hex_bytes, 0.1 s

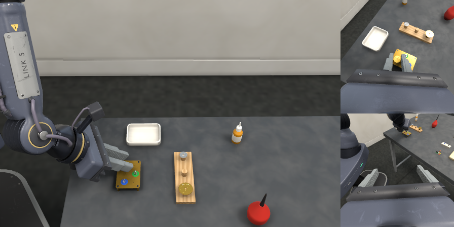R -426 507 145, 53 55 64, 79 -4 -61, 110. L -87 631 452, 64 72 27, 38 0 -92, 21. Camera 667, 1 73 69, 100 -2 0

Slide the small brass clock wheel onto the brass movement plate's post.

8008008008008008000007FA802806800800800D4F
